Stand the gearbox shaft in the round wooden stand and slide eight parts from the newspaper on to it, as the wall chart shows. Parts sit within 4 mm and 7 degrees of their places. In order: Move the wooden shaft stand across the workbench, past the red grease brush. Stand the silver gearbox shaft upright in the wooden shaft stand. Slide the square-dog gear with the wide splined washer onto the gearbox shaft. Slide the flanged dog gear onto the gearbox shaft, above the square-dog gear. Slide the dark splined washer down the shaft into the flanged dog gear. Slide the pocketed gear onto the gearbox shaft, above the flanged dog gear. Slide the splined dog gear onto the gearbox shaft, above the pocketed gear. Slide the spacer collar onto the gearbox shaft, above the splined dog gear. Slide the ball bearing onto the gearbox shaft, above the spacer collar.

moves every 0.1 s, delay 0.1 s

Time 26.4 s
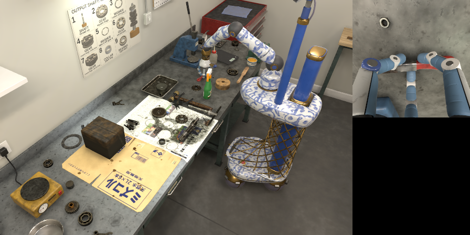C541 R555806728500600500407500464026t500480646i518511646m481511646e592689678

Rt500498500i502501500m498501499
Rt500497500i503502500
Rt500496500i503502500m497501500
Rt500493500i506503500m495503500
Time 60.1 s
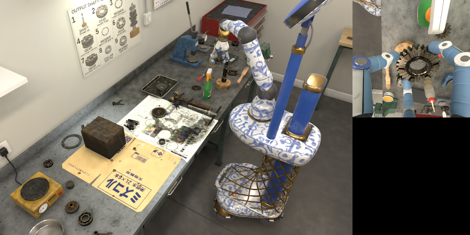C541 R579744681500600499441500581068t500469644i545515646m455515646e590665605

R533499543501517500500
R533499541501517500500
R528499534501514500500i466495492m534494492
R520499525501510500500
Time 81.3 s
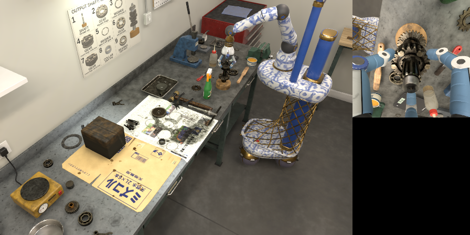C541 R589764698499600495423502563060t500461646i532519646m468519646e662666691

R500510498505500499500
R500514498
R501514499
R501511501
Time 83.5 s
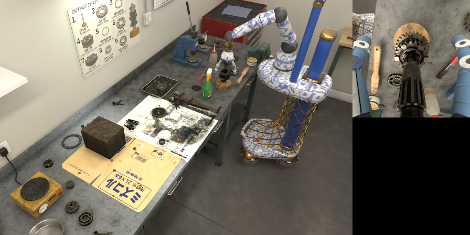C541 R589773697500600500423500563142t500418647i571540647m430541647e659669688

R500492501t500508500i495498500m505497500
R500478501t500513500i490495500m510494500
R500463500t500512500i490495500m510494500
R501452500t500508500i491495500m509495500e516488506
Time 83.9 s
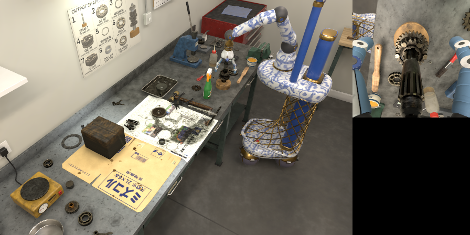C541 R589767697500600500423500563129t500428647i563536647m437536647e662666689

R501448503t500506500i491494500m509495500
R503449505500501499500t500505500i491494500m509495500
R508466514500505499500t500505500i491495500m509495500
R515495527500509499500t500506500i490495500m509495500
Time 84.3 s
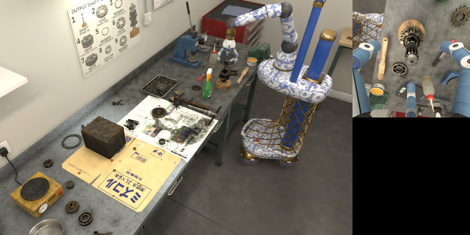C541 R590746699500600500423500564106t500437647i552530647m448530647e669661694

R518521535500512500500t500507500i490495500m510494500
R518534535501514500500t500508500i490494500m510494500
R517539532501514500500t500508500i490494495m510494495
R517540532500513499500t500508500i490494491m510494491e492504500
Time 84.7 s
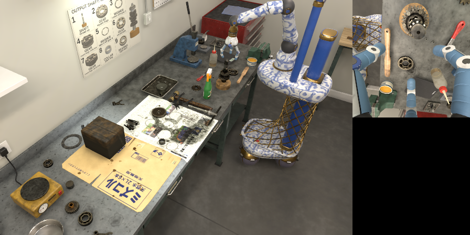C541 R597755712500600500436500577082t500446647i540523647m460523647e670660697

R517539532500513500500t500508500i490494487m511494487e488506499
R517539532500514500500t500511495i491495490m509495490
R517539531501514500500t500512491i497498495m503498495
R517540532501513500500t500511488i497498498m502498498
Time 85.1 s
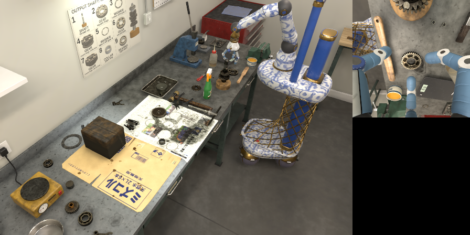C541 R605772725500600499453501588054t500458644i527516633m473516633e664663698

R516540532500513500500t500511491i499499499m501499499
R516539532500513500500t500507499i494496497m506497497
R515535528500512500500t500495504i499500500m501500500
R513528522500510500500t500497500
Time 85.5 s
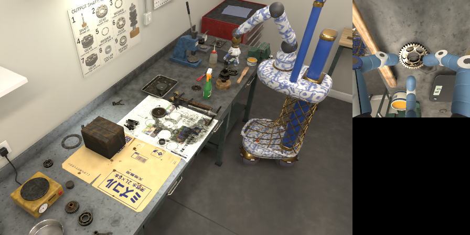C541 R611787737500600500468501595042t500470635i525514632m475514632e656667701

R508518514500506501500t500502495
R504508507t500504497i499499500m501499500
Rt500506497i492495496m508495496
R500499500501500500500t500500499i501500500m499500500
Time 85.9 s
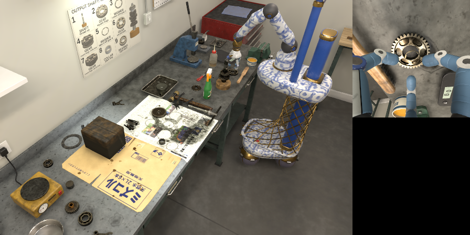C541 R615795744500600499477501597043t500469633i524514632m475514632e650670706

Rt500500499m497502501
hold
R501504502
R502512506
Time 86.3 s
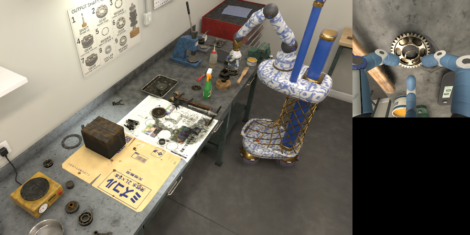C541 R615795744500600500477500597042t500471632i525514632m475514632e650670705

R503517508
R502517506
R501514504
R501512502
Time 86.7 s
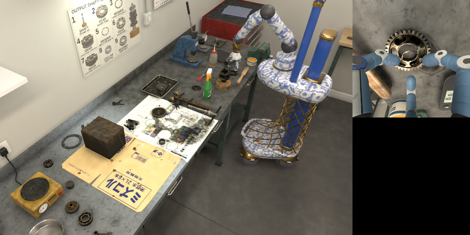C541 R616801746500600500477500597043t500471632i525514632m475515632e646673708

R500510500
R500510500
R500508500
hold
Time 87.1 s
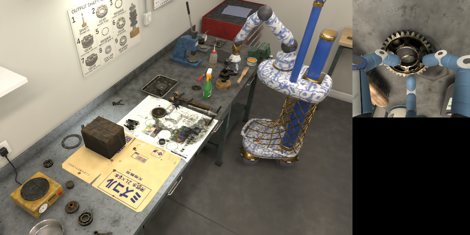C541 R616807747500600500477500597042t500471632i525514632m475514631e643676710

hold
Rt500504501i498499501m501500502
Rt500506501i496498501m503499502
hold
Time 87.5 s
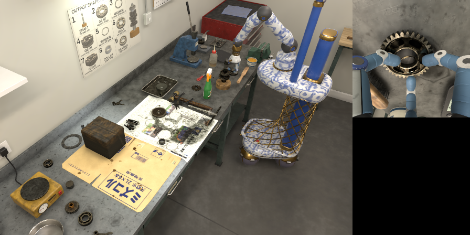C541 R616807747500600501477499597038t500474633i524513632m476514631e643676710

R500502499499500500500t500504500i496498500m503498501
Ri495498500m503498502
Rt500503500i495498500m503498502
R499501500t500498500i499500500m499501502
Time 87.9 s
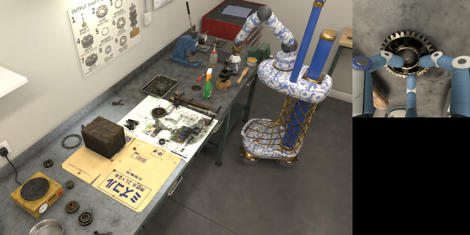C541 R616807747500600500477500597031t500477633i520512633m479512631e643676711

Rt500500498i497498497m502499499
Rt500502497i495497496m504498498
hold
Rt500502499i496497498
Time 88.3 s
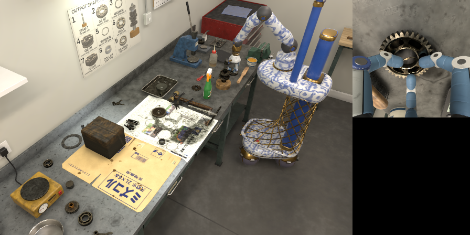C541 R616807747500600500477500597031t500477632i519512632m479512631e642676711

Rm503498500
hold
R500500499
R500496499e502499495
R500491499
R500482500
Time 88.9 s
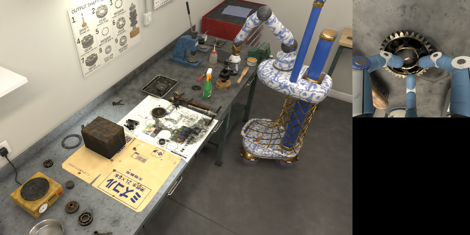C541 R616806747500600500477500597030t500477632i519511632m479512632e643676710

R500475500
R498467495500499500500
R494461488500498500500
R490459479500496499500
